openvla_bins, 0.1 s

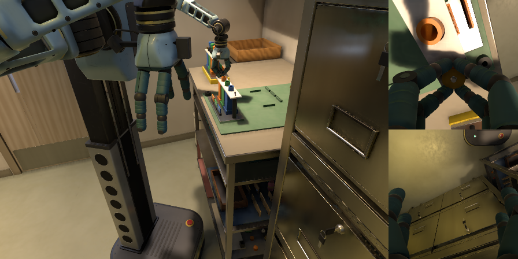R -51 -41 444, 6 85 52, 29 -51 81, 112, tips 19 -66 131, 19 66 131, -19 66 131, -19 -66 131. L 135 -280 1207, 6 85 52, -97 -8 24, 0, tips 19 8 130, 19 -9 131, -19 -7 130, -19 10 130. Base. Camera 1402, -6 -85 -52

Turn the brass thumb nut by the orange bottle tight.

128 128 128 128 128 128 255 128 128 128 128 128 128 128 128 128 128 128 128 128 128 128 128 128 128 17 129 133 129 128 122 129 128 123 129 128 133 129 128 128 128
